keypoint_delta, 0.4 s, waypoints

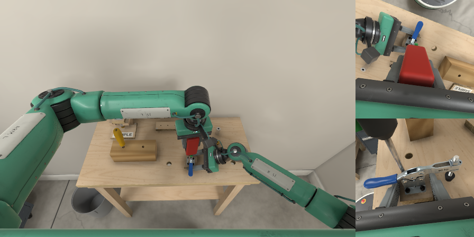R 54 714 346, -86 50 7, 8 0 100, 56. L 49 546 336, -1 100 0, -98 -1 -17, 42. Base. Head 0 50. Camera 731, 0 77 64, 100 0 0

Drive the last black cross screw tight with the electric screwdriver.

R498499499502502512501501491 L500480508511500501491499498 B500500500 E502499
